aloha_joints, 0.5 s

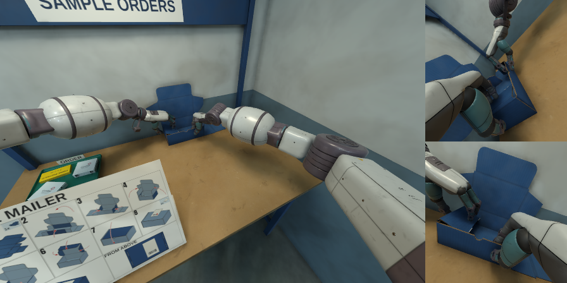R joints 101 17 -82 71 58 -38 40, 925 147 59, 7 33 -94, 89 41 21, 0, tips 21 47 152, 29 63 154, 7 65 154. L joints 117 53 -106 79 120 -24 -55, 914 318 78, 36 -2 -93, -55 81 -23, 55, tips 21 -21 153, 30 -98 155, 6 -95 155. Torso joints 425. Base. Head 3 40. Camera 225 4 567, 77 4 -64, 5 -100 0
[2.046, 0.932, -1.851, 1.376, 2.100, -0.417, -0.957, 0.47, 0.021, -0.021, 0.153, 0.030, -0.098, 0.155, 0.006, -0.095, 0.155, 1.763, 0.303, -1.435, 1.237, 1.007, -0.655, 0.701, 0.00, 0.021, 0.047, 0.152, 0.029, 0.063, 0.154, 0.007, 0.065, 0.154, 0.425, 0.000, 0.000, 0.000, 0.051, 0.698]

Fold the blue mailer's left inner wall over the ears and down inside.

[2.105, 0.855, -1.946, 1.327, 2.024, -0.523, -0.944, 0.45, 0.021, -0.021, 0.153, 0.030, -0.095, 0.154, 0.006, -0.096, 0.155, 1.763, 0.301, -1.435, 1.236, 1.003, -0.656, 0.704, 0.00, 0.026, 0.076, 0.139, 0.029, 0.043, 0.145, 0.007, 0.054, 0.148, 0.425, 0.000, 0.000, 0.000, 0.051, 0.698]
